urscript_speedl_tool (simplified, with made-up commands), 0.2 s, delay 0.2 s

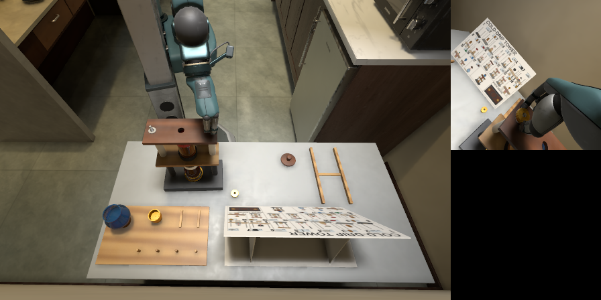R -41 465 366, 0 100 0, 17 0 -99, 10, tips 3 29 123, 18 63 125, 7 45 69. Base. Camera 787, 0 85 53, 100 1 0

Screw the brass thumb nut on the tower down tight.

speedl(in_tool([0.000, 0.000, 0.000, 0.00, 0.00, 0.00]), a=5)
rq_move(204)
set_thumb([0.000, -0.018, 0.002])
set_index([0.000, 0.018, 0.003])
set_middle([0.000, 0.000, 0.000])
set_base([0.000, 0.000, 0.00])
